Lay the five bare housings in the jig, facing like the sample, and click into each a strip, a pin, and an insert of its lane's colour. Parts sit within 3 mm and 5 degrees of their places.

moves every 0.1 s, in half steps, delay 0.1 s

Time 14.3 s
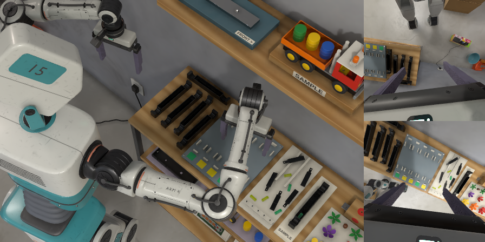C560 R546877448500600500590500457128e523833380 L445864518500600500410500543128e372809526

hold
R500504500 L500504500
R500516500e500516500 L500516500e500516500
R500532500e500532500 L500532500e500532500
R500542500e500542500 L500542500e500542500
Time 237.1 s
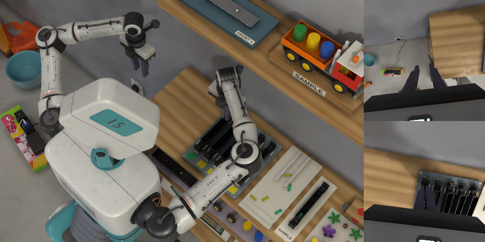C560 R537922500505600503576498435004e544851424 L458902538501600500574499433034e386855537

hold
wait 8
R500500500500492500500
R500500500500484500500
R499500501501482499500
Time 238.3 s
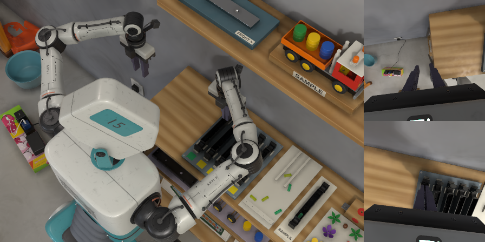C560 R537922500505600503578498438004e544851424 L458902538501600500574499433034e386855537

R499500501501484499500
R500500500500490500500
hold
hold
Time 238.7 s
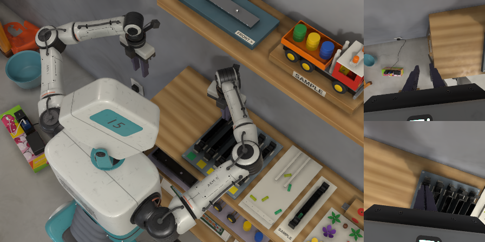C560 R536922500505600504584498446004e545852423 L458902538501600500574499433034e386855537

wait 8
R499500501500492500500
R499500501500484500500
R500500500500488500500
hold
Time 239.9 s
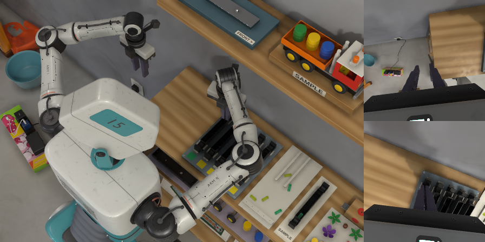C560 R536922500505600504587498451004e545852423 L458902538501600500574499433034e386855537

hold
hold
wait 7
R500500500500504500500
R500500500500508500500
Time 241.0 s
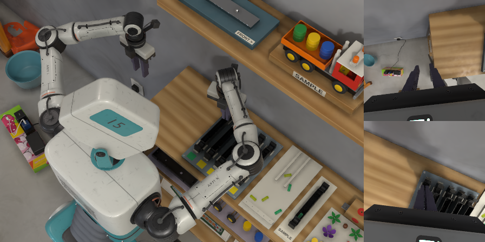C560 R536922500505600504588498452004e545852423 L458902538501600500574499433034e386855537

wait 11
R500500500500500500510
hold
hold
hold
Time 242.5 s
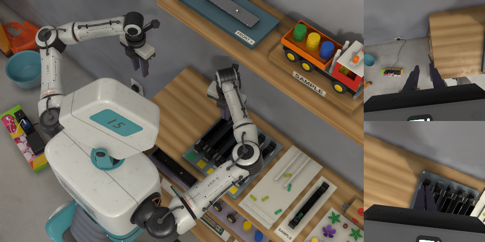C560 R536922500505600504586498449004e545852423 L458902538501600500574499433034e386855537

hold
hold
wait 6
R500500489497512503500
R499498477496524507500e507494490
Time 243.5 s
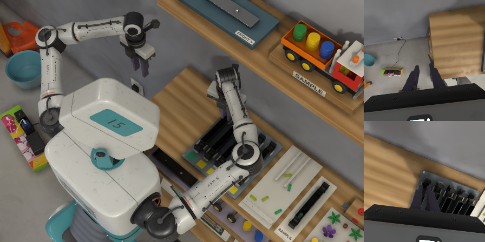C560 R536922500505600504586498449014e545852423 L458902538501600500574499433034e386855537

R499498475496528507500
R499498477497526506500
R500502486497516503500
R498504496
